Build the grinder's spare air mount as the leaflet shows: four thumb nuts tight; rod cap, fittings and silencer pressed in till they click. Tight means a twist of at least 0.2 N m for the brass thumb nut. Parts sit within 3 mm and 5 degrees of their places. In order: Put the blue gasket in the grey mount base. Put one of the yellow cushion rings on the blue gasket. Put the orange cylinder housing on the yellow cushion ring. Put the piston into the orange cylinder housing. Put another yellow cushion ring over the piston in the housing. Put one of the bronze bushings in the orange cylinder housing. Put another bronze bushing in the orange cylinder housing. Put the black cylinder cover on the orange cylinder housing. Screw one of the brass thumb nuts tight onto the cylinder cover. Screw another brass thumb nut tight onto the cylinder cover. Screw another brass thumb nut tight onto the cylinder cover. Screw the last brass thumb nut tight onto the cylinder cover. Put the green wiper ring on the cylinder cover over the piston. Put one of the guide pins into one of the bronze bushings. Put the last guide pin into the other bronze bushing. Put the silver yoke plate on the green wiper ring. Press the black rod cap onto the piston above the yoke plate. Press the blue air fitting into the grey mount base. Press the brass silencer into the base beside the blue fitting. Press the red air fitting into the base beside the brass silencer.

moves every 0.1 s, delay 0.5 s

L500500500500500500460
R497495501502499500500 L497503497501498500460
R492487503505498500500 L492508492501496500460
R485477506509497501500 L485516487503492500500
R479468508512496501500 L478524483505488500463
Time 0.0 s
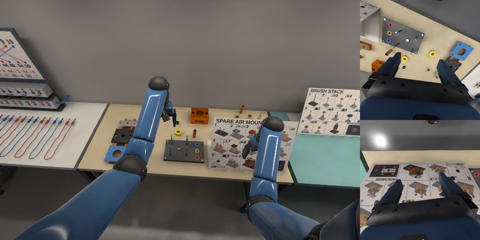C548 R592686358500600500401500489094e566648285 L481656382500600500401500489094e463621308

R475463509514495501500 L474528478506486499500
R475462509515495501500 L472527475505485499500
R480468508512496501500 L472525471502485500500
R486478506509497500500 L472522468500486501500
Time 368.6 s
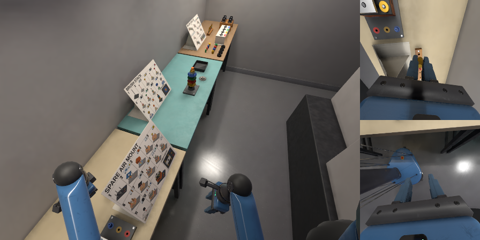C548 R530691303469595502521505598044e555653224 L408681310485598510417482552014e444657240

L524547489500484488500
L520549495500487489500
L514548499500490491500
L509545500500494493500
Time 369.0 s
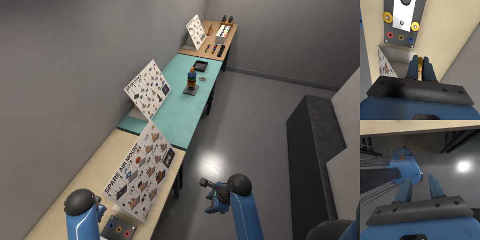C548 R530691303469595502521505598044e555653224 L418690292481598508404480521014e453654216

L504536500500497496500
L501524500
L500512500
hold
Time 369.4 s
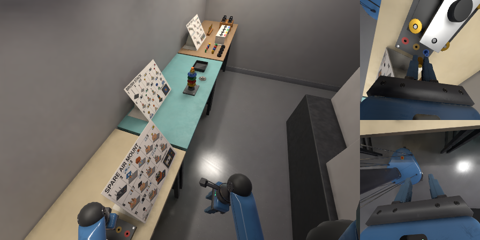C548 R530691303469595502521505598044e555653224 L428711287495600505400495499014e455651208

hold
hold
hold
L500502501
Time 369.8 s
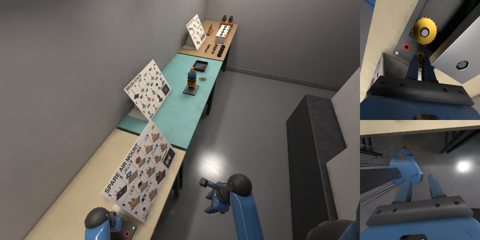C548 R530691303469595502521505598044e555653224 L429725288500600504400500494014e455652210

L500504501
L500504501
L500504500
L500505500
L500505500
L500504500
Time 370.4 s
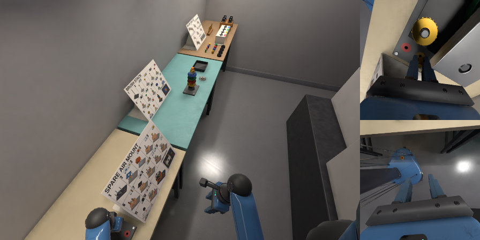C548 R530691303469595502521505598044e555653224 L429726288500600505400500494014e455652211

L500506500
L500508500
L500500500
hold
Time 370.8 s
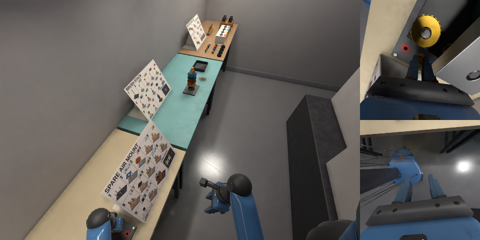C548 R530691303469595502521505598044e555653224 L429728288500600505400500495014e455652211

hold
hold
hold
hold
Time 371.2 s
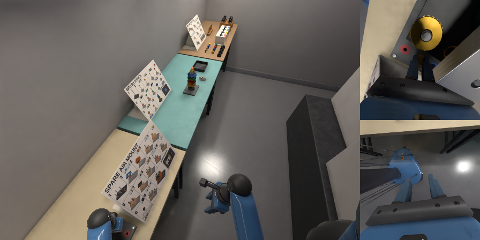C547 R530691303469595502521505598044e555653225 L429730288500600505400500495014e454652212

hold
L501501502
L501502502
L499502502
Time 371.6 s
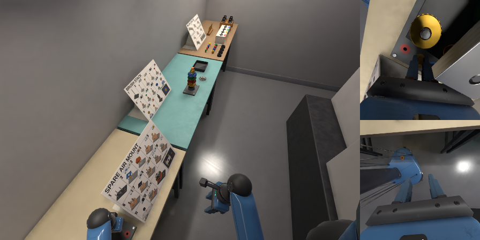C548 R530691303469595502521505598044e555653224 L429728288500600504400500495014e455652211

L498502502
L498502501
L499503499
L499503499
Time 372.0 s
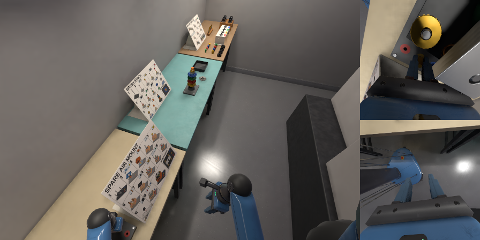C548 R530691303469595502521505598044e555653224 L429728288500600504400500494014e454652212

L500502498
L501502499
L502502500
L503502501
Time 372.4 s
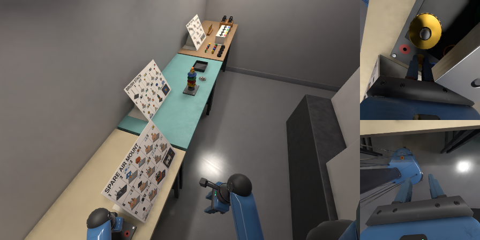C548 R530691303469595502521505598044e555653224 L429729288500600504400500495014e454652212

L502501501
L501501502
L501502502
L500502502
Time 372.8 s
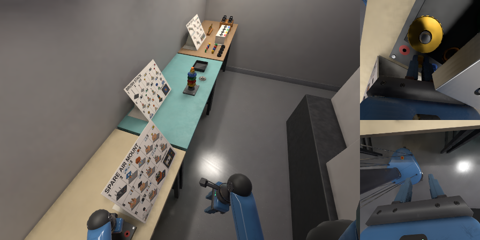C548 R530691303469595502521505598044e555653224 L429730287500600505400500494014e455652211

L500502501
hold
hold
hold
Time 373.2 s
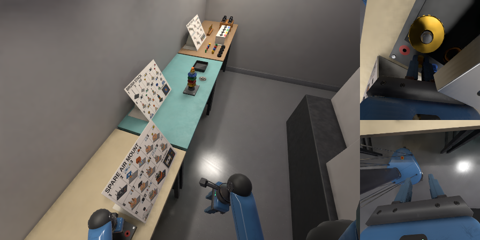C548 R530691303469595502521505598044e555653225 L429730288500600505400500494014e454652212

L500504501
L500505501
hold
hold
L500503501
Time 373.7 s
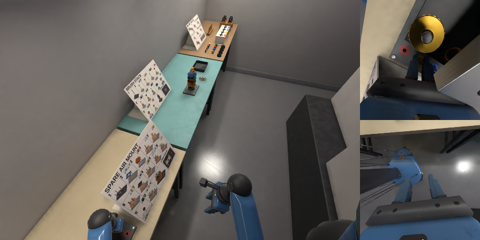C548 R530691303469595502521505598044e555653224 L429730288500600505400500494014e454652212

L500501501
hold
hold
hold
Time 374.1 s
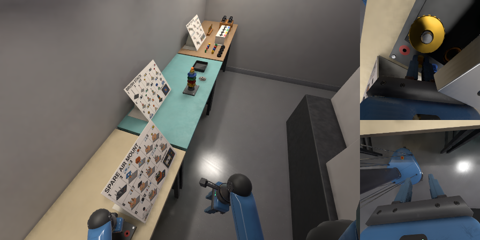C547 R530691303469595502521505598044e554653225 L429730288499600505400500494014e454652212

L500500500
hold
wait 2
L500500500500500500515
L500500500500500500514
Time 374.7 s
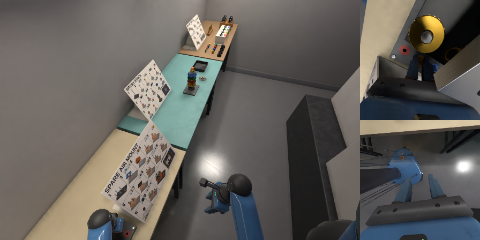C548 R530691303469595502521505598044e555653224 L429730288500600505400500494014e454652212

hold
hold
hold
hold
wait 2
